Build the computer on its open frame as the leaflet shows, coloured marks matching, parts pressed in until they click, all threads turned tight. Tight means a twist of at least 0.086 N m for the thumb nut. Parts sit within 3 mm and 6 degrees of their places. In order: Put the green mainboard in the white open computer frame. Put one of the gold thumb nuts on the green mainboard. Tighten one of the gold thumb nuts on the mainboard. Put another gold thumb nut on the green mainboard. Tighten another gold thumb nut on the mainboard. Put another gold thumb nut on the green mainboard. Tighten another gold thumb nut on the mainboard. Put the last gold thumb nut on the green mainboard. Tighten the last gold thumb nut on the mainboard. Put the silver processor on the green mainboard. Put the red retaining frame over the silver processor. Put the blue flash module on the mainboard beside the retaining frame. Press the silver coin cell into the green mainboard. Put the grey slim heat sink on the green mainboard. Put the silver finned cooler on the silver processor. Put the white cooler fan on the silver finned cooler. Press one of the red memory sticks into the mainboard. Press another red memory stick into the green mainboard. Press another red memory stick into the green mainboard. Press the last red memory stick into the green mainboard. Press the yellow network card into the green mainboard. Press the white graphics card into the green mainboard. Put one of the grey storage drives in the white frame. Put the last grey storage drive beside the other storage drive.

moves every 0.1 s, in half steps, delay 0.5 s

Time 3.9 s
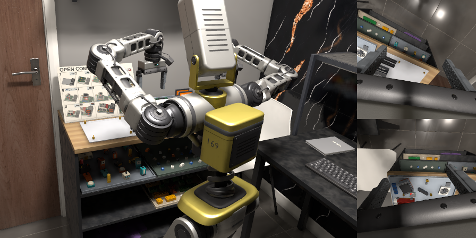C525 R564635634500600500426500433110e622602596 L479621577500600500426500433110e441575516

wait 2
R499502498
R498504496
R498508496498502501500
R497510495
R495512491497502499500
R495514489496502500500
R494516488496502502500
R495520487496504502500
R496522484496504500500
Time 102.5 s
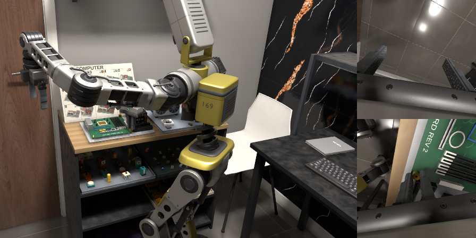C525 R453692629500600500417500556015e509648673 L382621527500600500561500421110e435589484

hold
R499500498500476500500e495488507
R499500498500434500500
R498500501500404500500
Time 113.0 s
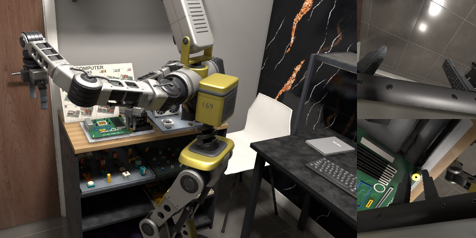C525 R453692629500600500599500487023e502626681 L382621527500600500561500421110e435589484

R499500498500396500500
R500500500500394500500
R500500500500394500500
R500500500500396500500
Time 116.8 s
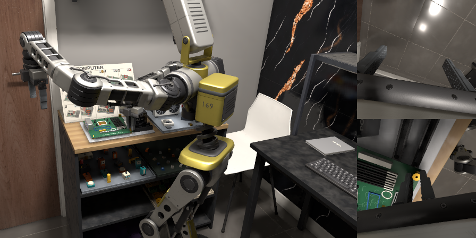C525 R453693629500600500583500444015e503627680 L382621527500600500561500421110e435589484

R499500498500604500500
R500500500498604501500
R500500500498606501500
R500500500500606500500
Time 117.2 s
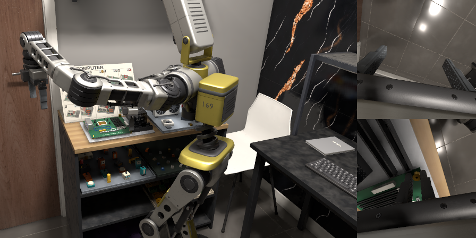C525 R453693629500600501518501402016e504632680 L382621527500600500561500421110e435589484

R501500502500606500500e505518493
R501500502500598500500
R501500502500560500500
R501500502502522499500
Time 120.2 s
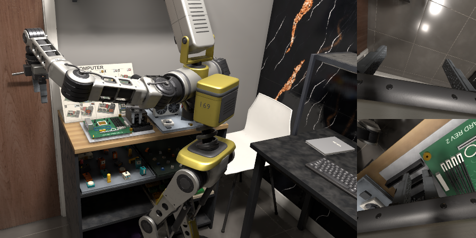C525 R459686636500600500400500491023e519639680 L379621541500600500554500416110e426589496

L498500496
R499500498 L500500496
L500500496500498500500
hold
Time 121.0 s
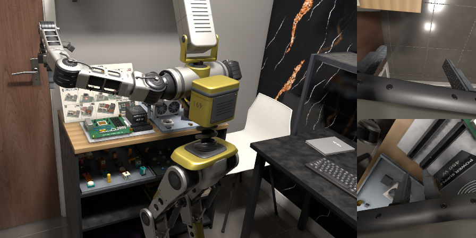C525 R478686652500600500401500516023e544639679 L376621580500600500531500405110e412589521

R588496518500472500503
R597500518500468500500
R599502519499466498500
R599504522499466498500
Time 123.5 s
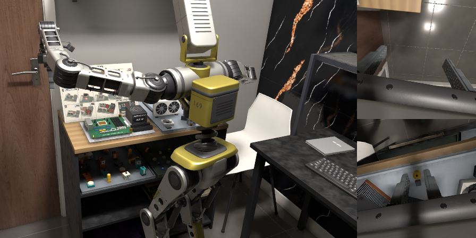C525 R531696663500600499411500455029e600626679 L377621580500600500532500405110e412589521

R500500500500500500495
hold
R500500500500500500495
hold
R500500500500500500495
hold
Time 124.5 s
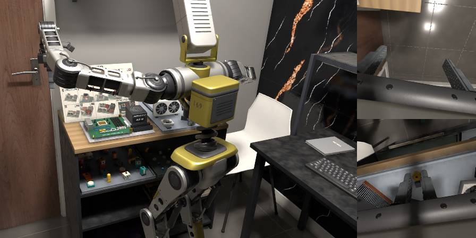C525 R531697663500600500411500455019e600626679 L377621580500600500532500405110e412589521

R500450500
R502452499
R500464500
R500484500
hold
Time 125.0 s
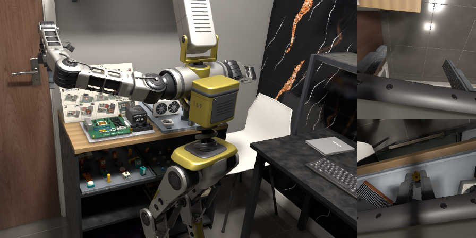C525 R531696663500600500411500455015e600626679 L377621580500600500532500405110e412589521

hold
R500500500 B500500501
B500500506
B500500516
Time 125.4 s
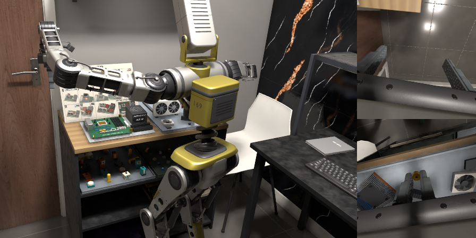C525 R531686663500600500411500455015e601622679 L377621580500600500532500405110e412589521

B500500527
L499500498 B500500538
R498500501 L500500496 B500500548
B500500557
B500500564
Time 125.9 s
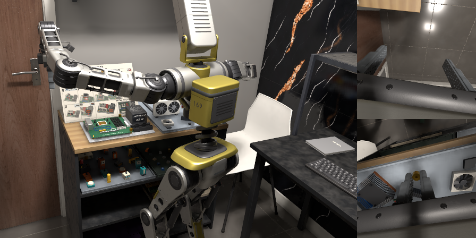C525 R531685663500600500411500455015e600622680 L377621579500600500532500405110e412589520

R499500498 B500500570
R499500498500498500500 B500500574
B500500576
B500500576
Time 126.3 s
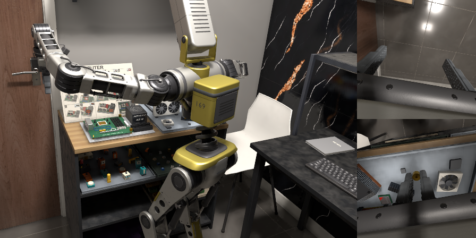C525 R522685663500600500415500447015e587622687 L376621565500600500541500409110e418590507

B500500575
B500500572
B500500568
B500500562
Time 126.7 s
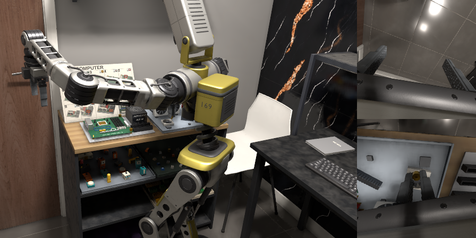C525 R500685658500600500430500428015e561622696 L382621529500600500561500421110e434590485

B500500555
B500500546
B500500536
R501500502 L498500501 B500500525
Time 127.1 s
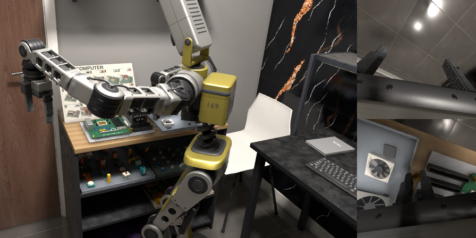C525 R481685649500600500449500414015e531622700 L396621495500600500577500437110e457590465

B500500513
R501500502500502500500 L497500504
L499500503
hold
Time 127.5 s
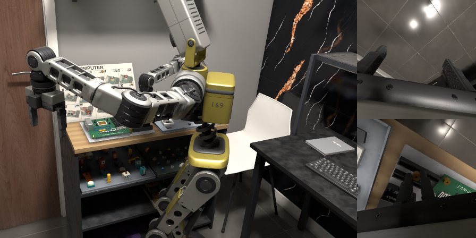C525 R468685639500600500464500407015e509622698 L411621473500600500587500451110e476590454

hold
R483496502500486500500 L500500500
R467492506500474500500
R456492507500466500500
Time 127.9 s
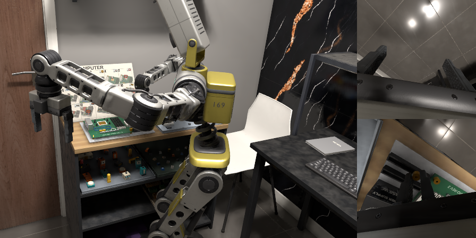C525 R465685636500600500469500405015e503622697 L415621468500600500589500455110e481589451

R453492508500464500500
R454490508500462500500
R453490508501462502500
R453494508501462502500
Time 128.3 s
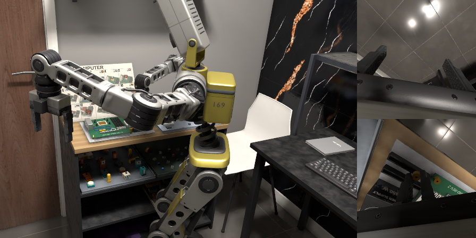C525 R464685636500600500472500404015e503622697 L415621468500600500589500455110e481589451

R453496508500462500500
R454496508500462500500
R454494508501464502500
R454496508501464502500
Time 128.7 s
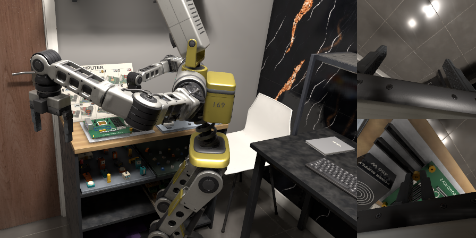C525 R454683638501600500499500400015e498623695 L415621468500600500589500455110e481589451

R452498507500462500500
R453498508500462500500
R454496508501462502500
R454496508501462502500
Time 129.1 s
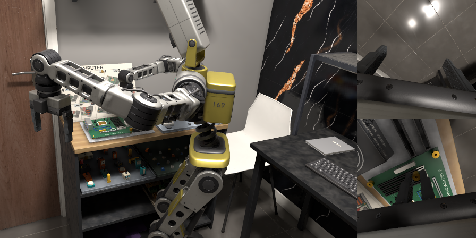C525 R444682640500600500528500404015e492623693 L415621468500600500589500455110e481589451

R453498508500462500500
R453498508500462500500
R454496508501462502500e471490483
R454496508501462502500
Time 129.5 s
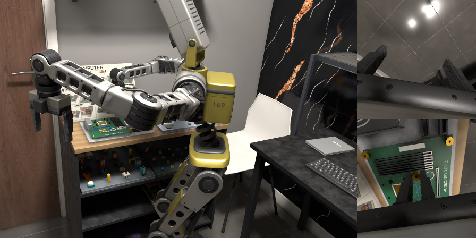C525 R433681641500600500554500416015e487624689 L415621468500600500589500455110e481589451

R453496508500462500500
R452498507500462500500
R454498506501462502500
R454498508501462502500
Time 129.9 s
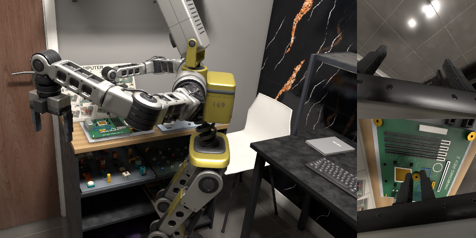C525 R423681643500600500576500435015e481624686 L415621468500600500589500455110e481589451

R453498508500462500500
R453500508500464500500
R453502508501464502500
R454510508501462502500
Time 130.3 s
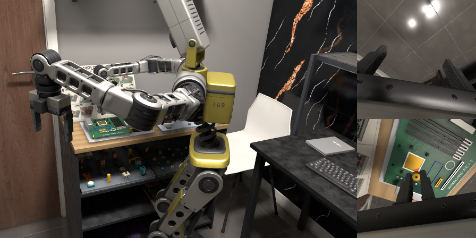C525 R412680645501600500592499460015e474622681 L415621468500600500589500455110e481590451

R454520508501462502500
R461530507501468502500
R471534504500476500500
R486524503500488500500
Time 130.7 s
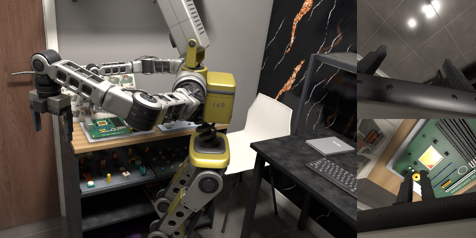C525 R402680646501600500599499487015e468622675 L415621468500600500589500455110e481590451

R496508502501496502500
hold
hold
R498508501499502498500
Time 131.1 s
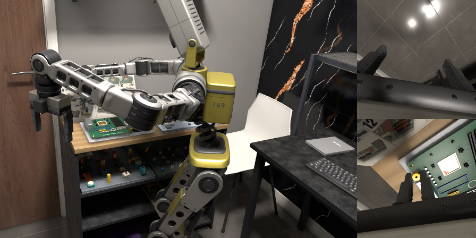C525 R392684648500600500599500515015e462623666 L415621468500600500589500455110e481590451

R498516501
R497516499
R497512499
R500510500
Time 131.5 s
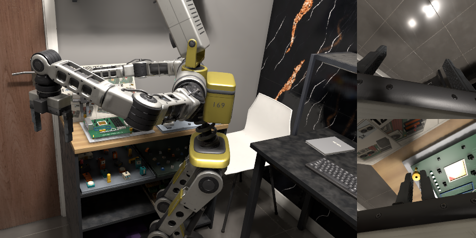C525 R390687648499600500598500520015e461624664 L415621468500600500589500455110e481590451

R500508500
R500506500
hold
R500500500
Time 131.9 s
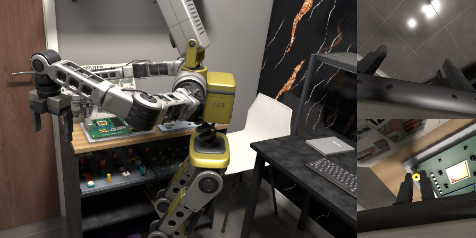C525 R390689648500600500598500520015e460625662 L415621468500600500589500455110e481590451

hold
hold
R500502500
R500504500
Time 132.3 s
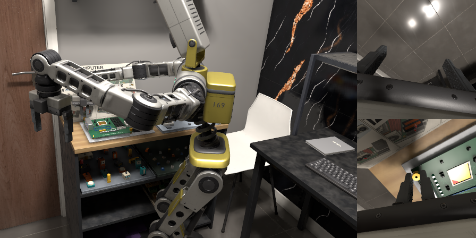C525 R390691648500600500598500520015e460625662 L415621468500600500589500455110e481590451

R500506500
R500506500500508500500
R499504498500544500500
R499504498500584500500e499498498
R499504498498604501500
R500504500498608501500
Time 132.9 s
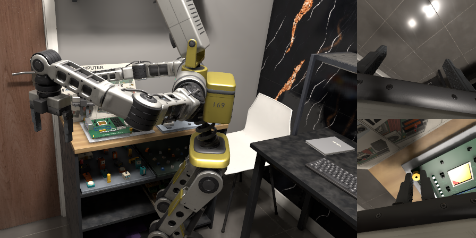C525 R390692648500600500598500520015e460626662 L415621468500600500589500455110e481590451

R500504500500608500500
R500504500500608500500
R499504498500606500500
R499504498499606498500e501500497
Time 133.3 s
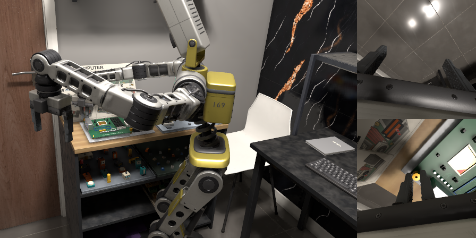C525 R390692648500600500597500477015e460626661 L415621468500600500589500455110e481589451

R501504497498608501500
R501504497498608501500
R501504497498608501500
R501504497499608498500
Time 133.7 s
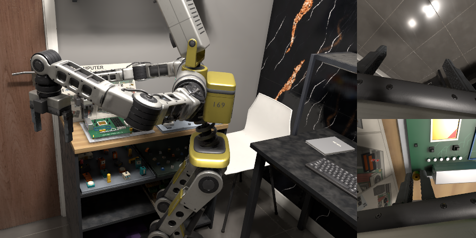C525 R390692648499600500550500413015e460627661 L415621468500600500589500455110e481589451

R501504497499608498500e500500496
R501504497498608501500
R499502498498606501500
R499502498500606500505
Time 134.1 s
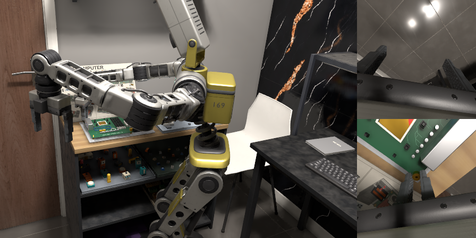C525 R390692648499600500472500404015e461628662 L415621468500600500589500455110e481590451

R499502498500608500500
R499502498498606501500
R499502498498606501500e499502498
R499502498500606500500
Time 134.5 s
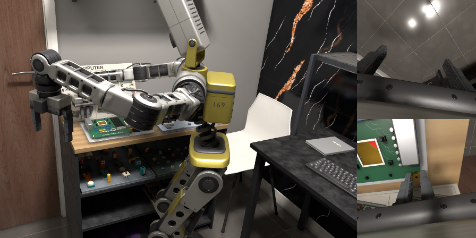C525 R390692648499600500411499455015e461628661 L415621468500600500589500455110e481589451

R499502498500606500500
R499502498500600500500
R499502498500562500500
hold
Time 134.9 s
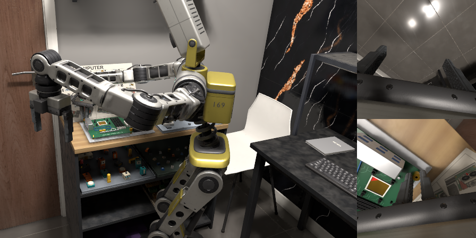C525 R390692648500600500406500534015e461630660 L415621468500600500589500455110e481589451

hold
R499502498498500501500
hold
R499502498500500500510
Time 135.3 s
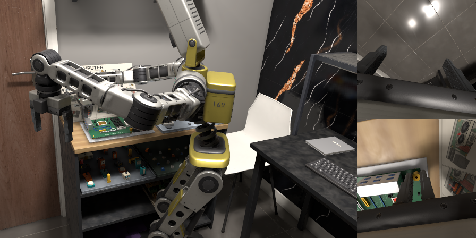C525 R390692648500600501454500589015e461631659 L415621468500600500589500455110e481589451

R499502498500500500508
R499500498
hold
R499500498500492500500
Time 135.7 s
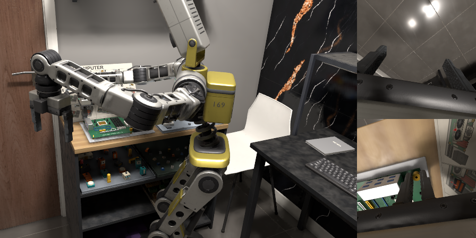C525 R390692648500600500457500590015e461631659 L415621468500600500589500455110e481589451

R500500500500456500500
R501500502500418500500e499490507
R501500502500400500500
R498498501500398500500
R500498500500398500500
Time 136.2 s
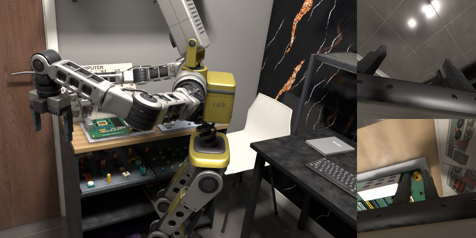C525 R390692648500600500458500591023e461631659 L415621468500600500589500455110e481589451

R500500500500398500500
R500502500500398500500
R500500500500398500500
R500500500500398500500e498490505
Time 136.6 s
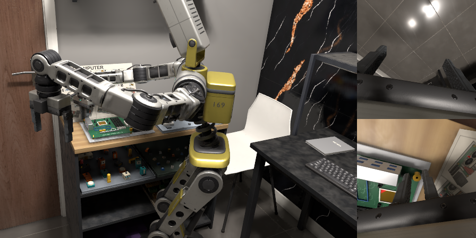C525 R390692648500600501413500549023e461630660 L415621468500600500589500455110e481589451

R500500500500396500500
R500500500500396500500
R500500500500398500500
R500500500500398500500
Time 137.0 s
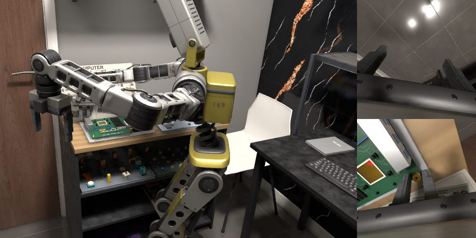C525 R390692648499600500404500474023e461630661 L415621468500600500589500455110e481589451

R500500500500398500500
R500500500500398500500
R500500500502398499500e495488498
R500500500502398499500
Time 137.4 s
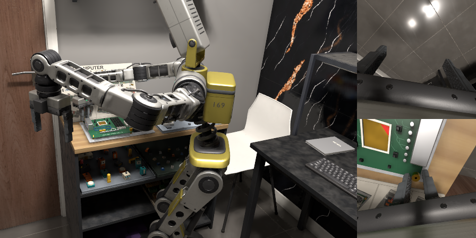C525 R390692648499600500451499413023e461628662 L415621468500600500589500455110e481590451

R500500500500398500500
R500500500500398500500
R500500500500398500500
R500500500500396500500
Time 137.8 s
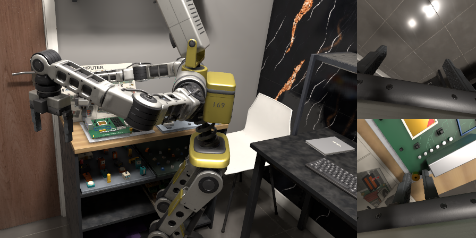C525 R390692648499600499526500403023e461628662 L415621468500600500589500455110e481590451

R500500500500396500500
R500500500500398500500
R500500500500398500500e498490501
R500500500500398500500
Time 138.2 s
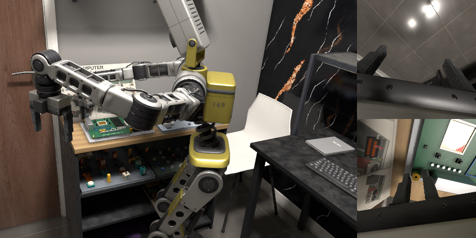C525 R390692648500600500586500449023e460626661 L415621468500600500589500455110e481589451

R499498503500398500500
R500500500500398500500
R500500500501398502500
R500500500500398500500
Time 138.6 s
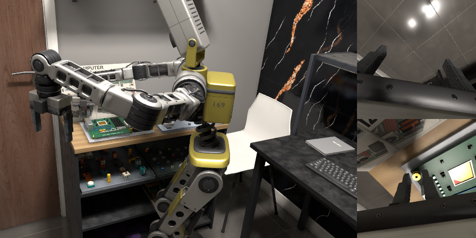C525 R390692648500600500597500525023e460626661 L415621468500600500589500455110e481589451

R500500500500404500500
R499500498500440500500
R500500500500480500500
R500500500
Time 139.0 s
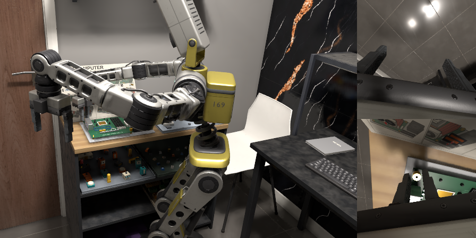C525 R390692648500600500551500586023e460625661 L415621468500600500589500455110e481589451

hold
R500500500500500500495
hold
R500500500500500500495
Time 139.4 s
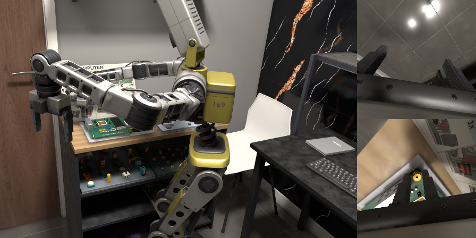C525 R390692648500600500498500600023e460625661 L415621468500600500589500455110e481589451

hold
R499500498500500500495
hold
R499500498500508500500e501492502
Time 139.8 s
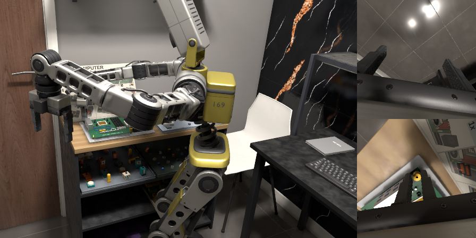C525 R390692648500600500497500600018e460625661 L415621468500600500589500455110e481589451

R499500498500544500500
R499500498500582500500
R499500498500598500500
R499500498500602500500
R499500498500604500500
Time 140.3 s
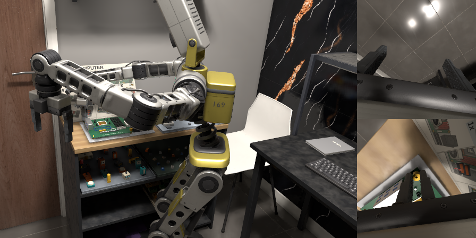C525 R390692648500600501498500600015e460625661 L415621468500600500589500455110e481589451

R499500498500604500500e503500501
R499500498501604502500
R499500498500604500500
R499500498498602501500
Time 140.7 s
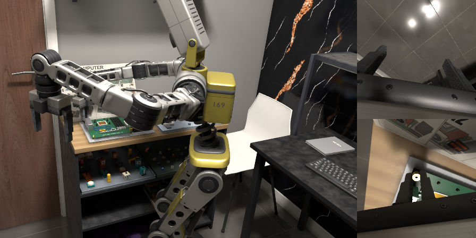C525 R390692648501600500555499583015e459625661 L415621468500600500589500455110e481589451

R499500498498602501500
R499500498500604500500e500496500
R499500498500604500500
R499500498500602500505
